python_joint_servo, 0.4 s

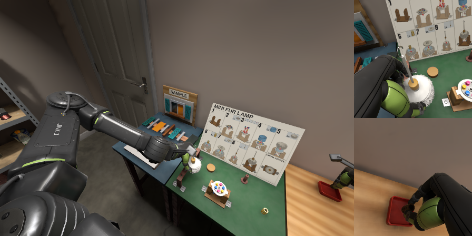R joints 64 45 -66 51 -129 52 -142, 649 -465 72, -1 0 -100, 90 -43 0, 4, tips 16 33 124, 16 58 126, 6 45 63, -10 43 56, -22 42 51. L joints 99 57 -121 137 -150 54 -64, 406 122 153, 4 -41 -91, -100 -8 -1, 32, tips 15 -13 124, 15 -77 125, 6 -44 64, -10 -42 57, -21 -41 52. Torso joints 450. Base. Camera 101 39 633, 71 36 -61, 46 -89 0
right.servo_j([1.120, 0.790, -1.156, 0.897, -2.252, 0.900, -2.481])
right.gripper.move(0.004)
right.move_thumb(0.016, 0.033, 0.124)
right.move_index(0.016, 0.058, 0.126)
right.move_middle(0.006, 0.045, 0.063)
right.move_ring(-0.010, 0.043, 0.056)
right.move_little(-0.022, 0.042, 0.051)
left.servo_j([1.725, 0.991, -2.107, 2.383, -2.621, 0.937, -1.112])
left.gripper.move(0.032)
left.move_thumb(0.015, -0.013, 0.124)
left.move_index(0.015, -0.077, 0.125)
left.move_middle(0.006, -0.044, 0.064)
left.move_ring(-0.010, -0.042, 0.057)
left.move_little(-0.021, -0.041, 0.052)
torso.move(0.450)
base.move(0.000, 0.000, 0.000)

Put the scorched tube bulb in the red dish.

right.servo_j([1.092, 0.751, -1.160, 0.807, -2.241, 0.830, -2.513])
right.gripper.move(0.000)
right.move_thumb(0.017, 0.043, 0.121)
right.move_index(0.018, 0.047, 0.122)
right.move_ring(-0.011, 0.043, 0.056)
right.move_little(-0.021, 0.041, 0.051)
left.gripper.move(0.017)
left.move_thumb(0.015, -0.021, 0.123)
left.move_index(0.015, -0.070, 0.125)
left.move_middle(0.006, -0.044, 0.065)
left.move_ring(-0.011, -0.042, 0.058)
left.move_little(-0.021, -0.041, 0.053)
